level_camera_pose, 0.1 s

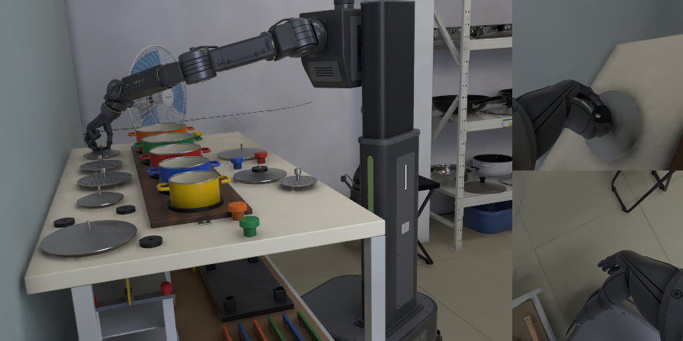R 319 736 2066, -70 64 -33, 40 73 55, 81, tips 13 -10 103, 18 89 104, 3 90 105, -11 90 102, -24 88 86. L -525 295 1661, 0 100 -1, 99 0 -16, 32, tips 13 -17 104, 19 -61 105, 5 -63 105, -8 -36 47, -18 -35 43. Base. Camera 1177, -1 24 97, 100 6 0
R580684766430564467540573555081t500500500i500500500m500500500r500500500l500500500 L369574665500600499599500484032t500500500i500500500m500500500r500500500l500500500 B500500500

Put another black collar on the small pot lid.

R580684766430563467540573555081 L369574665500600500599500486030t500501500i500499500m500499500
